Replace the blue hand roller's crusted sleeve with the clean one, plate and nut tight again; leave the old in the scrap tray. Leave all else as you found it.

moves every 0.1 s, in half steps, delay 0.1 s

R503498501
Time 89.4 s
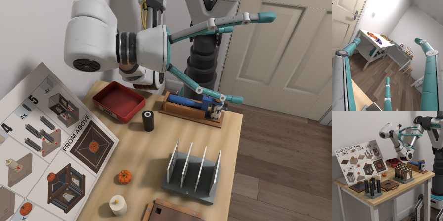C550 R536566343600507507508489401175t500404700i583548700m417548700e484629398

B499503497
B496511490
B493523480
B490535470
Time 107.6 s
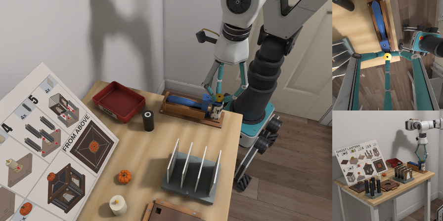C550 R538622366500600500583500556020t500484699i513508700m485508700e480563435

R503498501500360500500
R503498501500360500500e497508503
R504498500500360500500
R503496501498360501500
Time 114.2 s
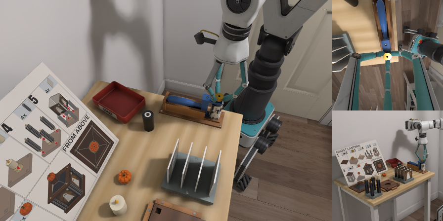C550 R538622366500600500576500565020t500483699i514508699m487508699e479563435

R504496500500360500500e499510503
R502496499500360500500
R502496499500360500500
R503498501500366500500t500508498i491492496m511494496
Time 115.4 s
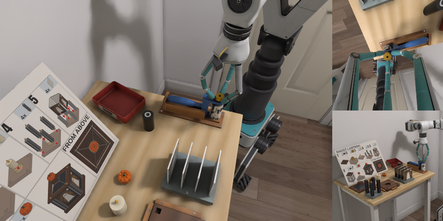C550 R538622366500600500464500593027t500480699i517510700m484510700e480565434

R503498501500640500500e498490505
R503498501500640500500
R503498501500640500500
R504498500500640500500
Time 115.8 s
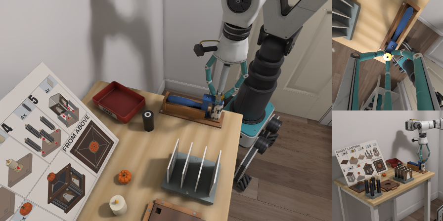C550 R538622366500600500543500590027t500480699i518510700m483510700e480564435

R504498500500642500500e499490503
R504498500500642500500m499500500
R503498501500642500500t500499500i501501500m498501500
R503498501500640500500
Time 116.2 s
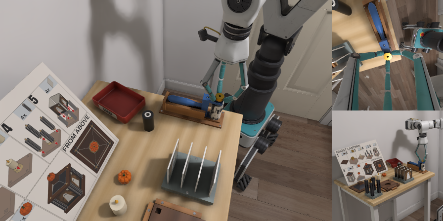C550 R538622366500600500596500529027t500480699i518510700m483510700e479562435

R502498499500640500500e498488505
R502498499500640500500t500499500
R502498499500640500500
R503498501500640500500
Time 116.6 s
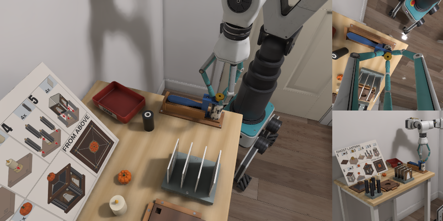C550 R538622366500600500586500449030t500479699i519511700m481511700e479560435

R503498501500640500500e498488505
R504498500500640500500
R503498501500642500500
R503498501500642500500
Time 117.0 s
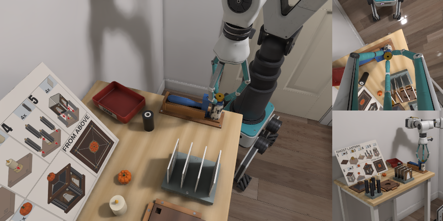C550 R538622366500600500520500402030t500479699i519511700m481511700e479558435

R503498501500640500500e498486505
R503498501500640500500
R503498501500640500500
R502498499500642500500
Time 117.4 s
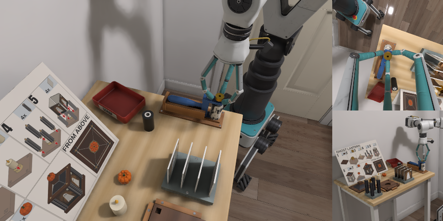C550 R538622366500600500441500420030t500479699i519511700m481511700e480556436

R504498498498640501500e498488505
R504498498498634501500t500502500i497499500m503498499
R504496500500594500500t500504500i495497500m505497499
R503496501500552500500t500504500
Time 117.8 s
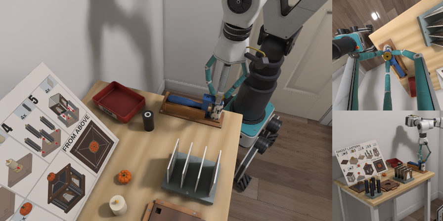C550 R538622366500600500401500489029t500479699i518510700m482511700e480553436

R503498501t500504500i496497500m504498500
Rt500501500i497499499m502499500
Rt500505498i492496497m506496498
Rt500510496i487493494m511492495
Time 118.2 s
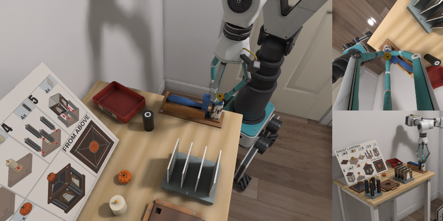C550 R538622366500600500401500512022t500482699i515508700m485509700e480553436

Rt500511496i485493494m513491494
Ri486493495m513492495
R503498501500474500500
R503498501500430500500e499502503
R503496501500390500500
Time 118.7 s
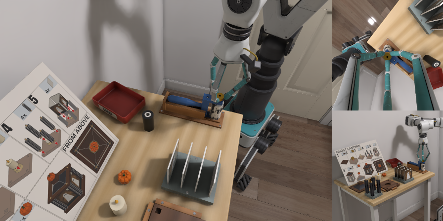C550 R538622366500600500400500504020t500483699i513508699m486508699e480553436

R503496501500368500500
R502498499500362500500
R502498499500360500500t500508497i489494496m513494495
R502496499500360500500t500509498i488493496m514493495
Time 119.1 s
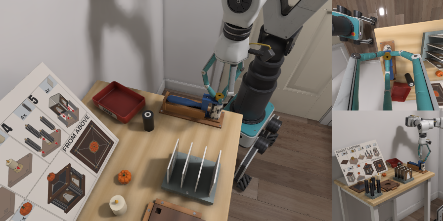C550 R538622366500600500424500434020t500483699i513508699m485508699e479555436

R503496501500360500500e497512503
R503496501500360500500
R503498501500360500500t500510497i487493495
R503498501500358500500
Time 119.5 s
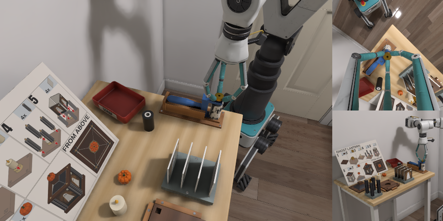C550 R538622366500600500497500400020t500483699i513508699m486508699e479557436

R502498499500358500500
R502496499500358500500e498510501
R503498501500360500500
R503498501498360501500
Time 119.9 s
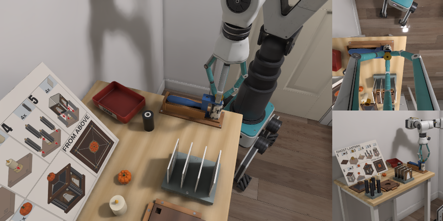C550 R538622366501600500573500431020t500483699i513508699m486508699e479560435

R504498500498360501500
R503496501498360501500e500510500
R504496498501358502500
R504496498501358502500
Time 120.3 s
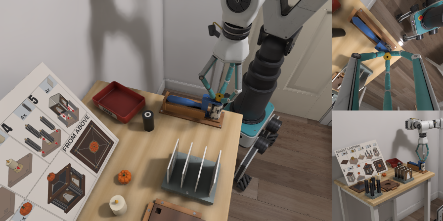C550 R538622366501600500600499507020t500483699i513508699m486508699e479562435

R504498500500358500500
R503498501500360500500e499510503
R503498501500360500500
R503496501498360501500
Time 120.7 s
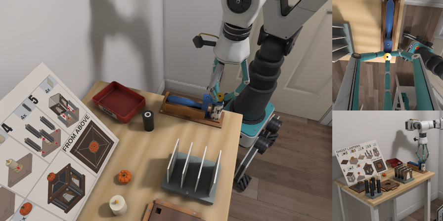C550 R538622366500600500561499579020t500483699i513508699m486508699e480564434

R503496501500360500500
R503496501500360500500e499508503
R503498501500358500500
R504498500500384500500t500505499i493497498m507496498
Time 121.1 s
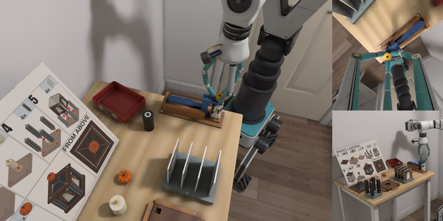C550 R538622366500600500483500599020t500483699i513508699m486508699e480565434

R503498501500426500500t500499500i499500500m500500501
Ri501500500m499500500
Rt500498500i502500500m499501500
R503498501498524501500t500498500i502500500m499502499
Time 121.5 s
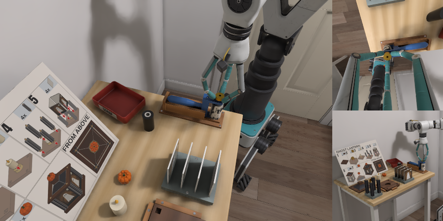C550 R538622366500600501444500583023t500481699i514509700m483509700e480566434

R502498499498570501500i502501500
R503498501500610500500e496492506
R502496499500632500500i502501500m499500500
R503498501500638500500i502501500m499500500
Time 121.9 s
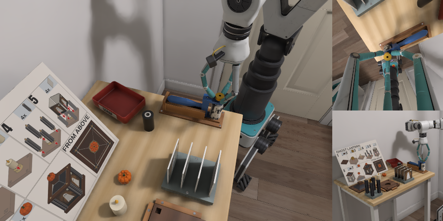C550 R538622366500600500483500598027t500480699i516510700m483510699e480566434

R503498501500640500500
R504498500500640500500t500499500e499490503
R504498500500640500500
R504498500500640500500
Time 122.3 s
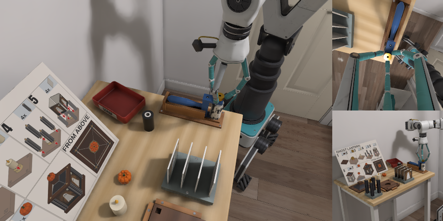C550 R538622366500600500561500579029t500479699i518511700m482510699e480564435

R503498501500640500500
R503498501502640499500e498488505
R503498501502640499500
R502498499500642500500
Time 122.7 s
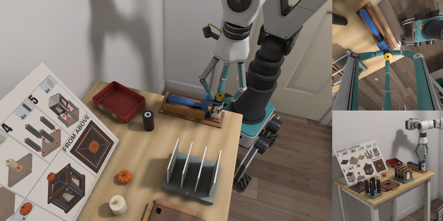C550 R538622366500600500600500509030t500479699i518511700m482510699e479562435

R502498499500642500500
R502498499500640500500e498488505
R503498501500640500500
R503498501500640500500
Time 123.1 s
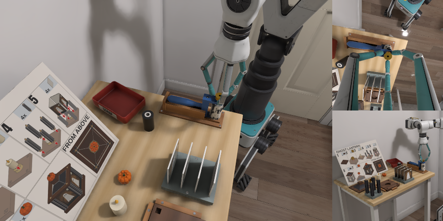C550 R538622366500600500573500432030t500479699i518511700m482510699e479560435

R503498501500640500500
R503498501500640500500e499488503
R504496500500642500500
R504496500500642500500
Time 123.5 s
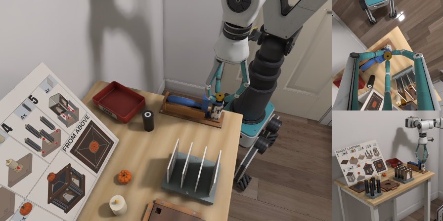C550 R538622366500600500499500400030t500479699i518511700m482510699e479558436

R503498501500640500500
R503498501500640500500e500486504
R502498499500640500500
R502498499500640500500
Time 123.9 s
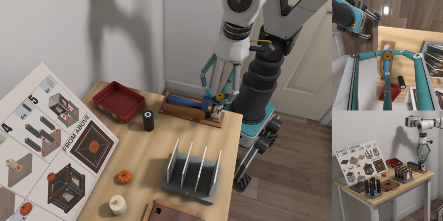C550 R538621366500600500425500434030t500479699i518511700m482510699e479556436

R503498501500640500500
R503498501500616500500t500504500i496497500m504498500e500486504
R503498501500574500500
Rt500504500i496497500
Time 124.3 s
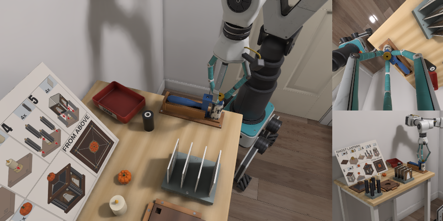C550 R538621366500600500400500503025t500481699i516509700m484509699e480553436

Rt500499500i495498500m504498500
Rt500503499i495498498m504497499
Rt500508498i490495496m509494497
Rt500512496i486493494m513492494
hold
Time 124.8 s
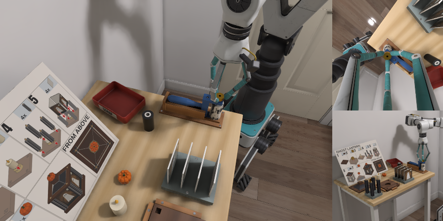C550 R538622366500600500401500512020t500482699i514508699m486508699e480552436

R504498500500492500500i486492495
R504496500500454500500
R503496501500410500500
R503496501498378501500
R503498501498364501500i488490495m514494496
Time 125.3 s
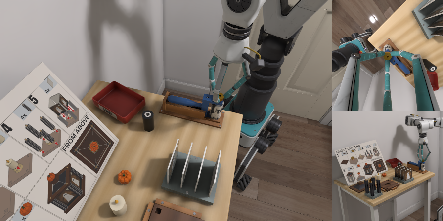C550 R538622366500600500401500489020t500483698i513509699m485507699e480553436

R502496499498360501500e500510500
R502496499501360502500
R502496499501360502500
R504498500500360500500t500509498m514495495
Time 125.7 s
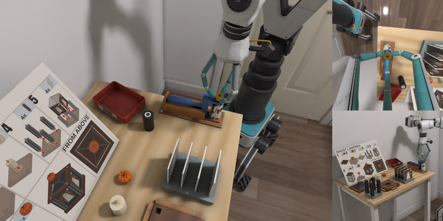C550 R538621366500600500439500420020t500483698i514508699m486507699e479555436

R503498501500360500500
R503496501500360500500
R503498501501360502500e498512501
R504496500500360500500
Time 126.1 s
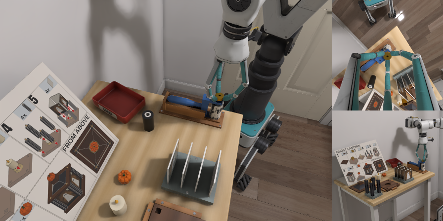C550 R538621366500600500518500402020t500483699i514508699m486508699e479558436

R502496499500360500500
R503496501500360500500
R503498501501360502500e500510500
R504498500501360502500
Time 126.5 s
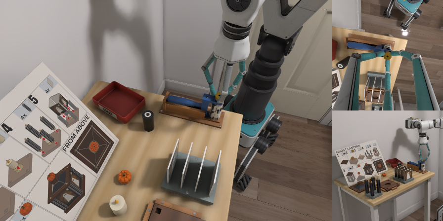C550 R538621366501600500585499447020t500483699i514508699m486508699e479560435

R502496499500360500500
R502496499500360500500
R502496499500360500500
R503498501498360501500e500510500
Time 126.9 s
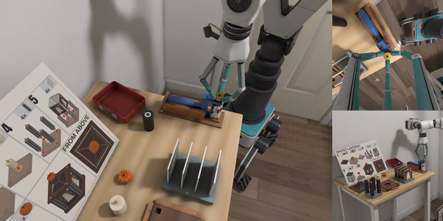C550 R538621366501600500596499526020t500483699i514508699m486508699e480562435

R503498501498360501500
R503496501500360500500
R503496501500360500500
R503496501500360500500e499508503
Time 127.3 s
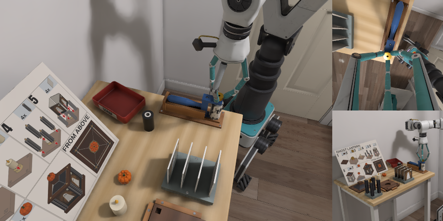C550 R538621366500600500546500589020t500483699i515507699m487509699e480564434

R503498501500360500500
R503496501500368500500
R504494500500406500500
R504488500t500509497i486492494
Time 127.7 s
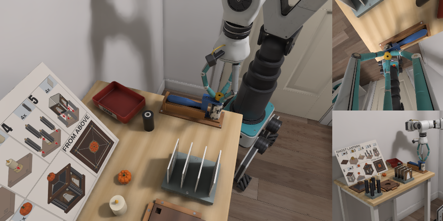C550 R538621366500600500466500594020t500483699i515507699m487509699e480565434

R503488501
hold
hold
hold
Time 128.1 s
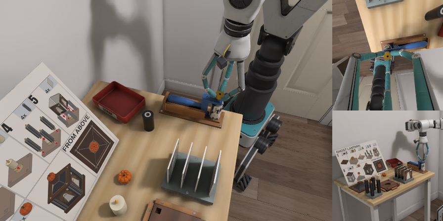C550 R538620366500600500447500585020t500483699i515507699m487509699e480565434

R497490484500514500500m512493495
R491484465500528500500e506470489
R481488438500546500500i485493494e512456479
R473502422499558503500e519464469
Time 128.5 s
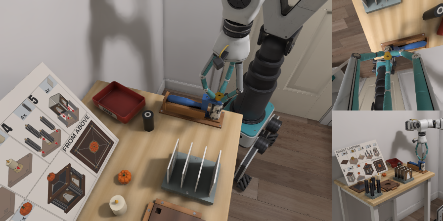C550 R536618362500600501455500589020t500483699i515507699m487508699e480564433

R474532424499568503500e519498469
R480564437498572501500e516528473
R487590462498572501500e506548489
R494600481498568501500e501556497
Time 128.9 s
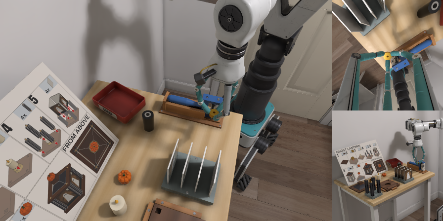C550 R532625350500600501494499600020t500483699i514508699m486508699e484561428

R500596496498560501500e499554503
R502582499498548501500
R503562501498530501500
R503546501t500507498i489494496m510495497
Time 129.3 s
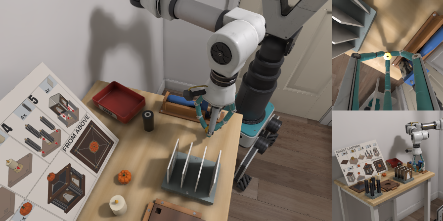C550 R531641349500600500527500596020t500483699i514508699m486508699e484570427

R503526501t500502499i496498499m503498499
Rt500499500i501500500m499500500
Rt500499500i501501500m499501500
Rt500498500i502501500m499501500
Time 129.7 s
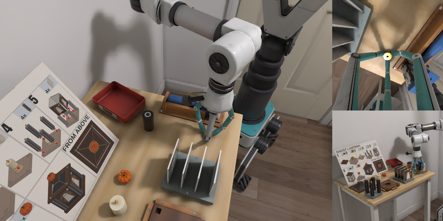C550 R531646349500600500531500595023t500482699i515509699m485509699e484573427

Rt500498500i502501500m498501500
Rt500494500i505503500m495503500
Ri505503500m495503500
Rm496502500
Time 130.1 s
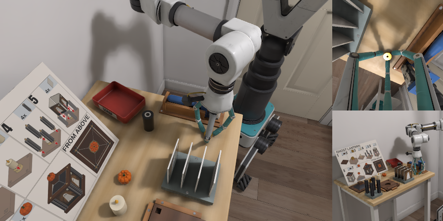C550 R531646349500600500531500595032t500477699i519511699m481511699e484573427

hold
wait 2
R504482500
R504464500t500496500i503502500m497502500
R504438500t500492500i507504500m492504500
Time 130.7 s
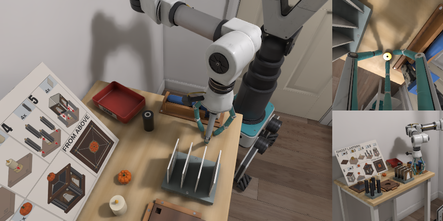C550 R531646349500600500531500595037t500475699i521512699m479512699e484573427

R503420501i507504500m493504500
R503400501
R502390508e497440503
R504394533
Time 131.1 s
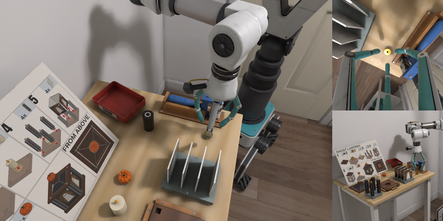C550 R531633349500600500531500595053t500467699i529516699m471516699e484567427

R508410560
R508442584
R507470592
R507498583
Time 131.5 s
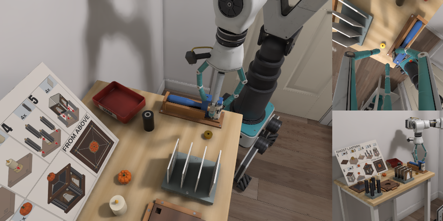C550 R532618357500600499531501595054t500467699i529517699m471517699e481559432

R507510563
R506512537
hold
hold
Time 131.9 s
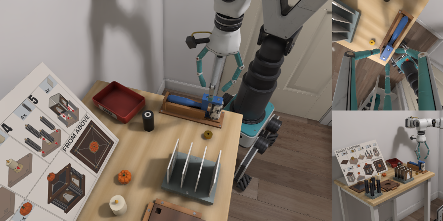C550 R533618369500600499531501595054t500467699i529517699m471517699e477559440

hold
hold
R502514499
R502530499
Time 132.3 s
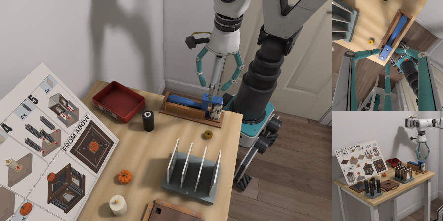C550 R533619369500600500531500595054t500467699i529517699m471517699e477560440

R501538502
R501532502
R503518501500500500500
hold
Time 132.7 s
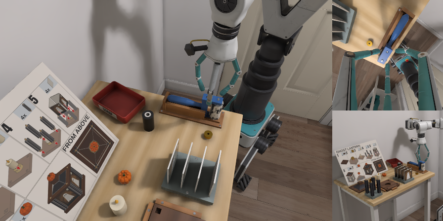C550 R532624369500600500531500595054t500467699i529517699m471517699e477563441

R504502498
Rt500502500i498499500m502499500
Rt500504500i496498500m504498500
hold
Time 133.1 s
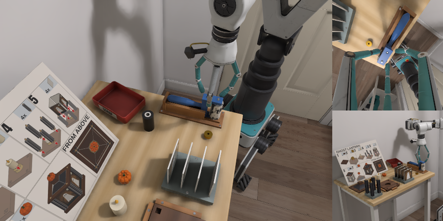C550 R533626369500600500531500595052t500468699i528516699m472516699e477564441

Rt500504500i496498500m504498500
Rt500504500i496498500m504498500
Ri496498500m504498500
Rt500504500i496498500m504498500
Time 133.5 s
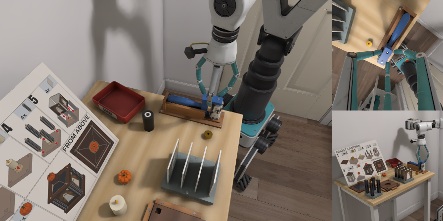C550 R533626369500600500531500595040t500474699i523513699m477513699e477564441

Ri496497500m504498500
Rt500499500i496497500m504498500
Ri496497500m499500500
Rt500503499i498498499m502498499
